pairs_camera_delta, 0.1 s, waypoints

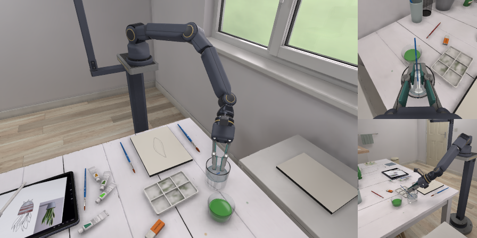R 125 148 652, -19 93 -32, -97 -14 19, 12. Camera 600, 1 -82 -57

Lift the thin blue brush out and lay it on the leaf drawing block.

position x=-1 y=-20 z=-20 rotation rx=+3.0 ry=+0.3 rz=-0.5 grip=+12
